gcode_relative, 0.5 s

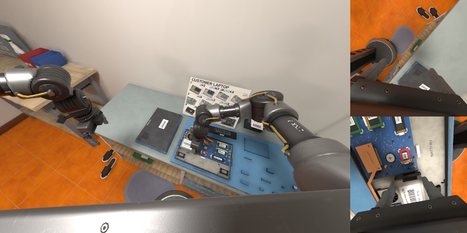R 436 -146 883, 0 1 -100, -91 42 0, 69. L 440 339 1090, 0 0 -100, 100 0 0, 110. Base. Camera 126 -6 1581, 62 -3 -78, -5 -100 0

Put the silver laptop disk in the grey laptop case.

T1 G91 G1 X0.4 Y0.3 Z-7.9 A-0.5 B0.0 C0.0 S60.0
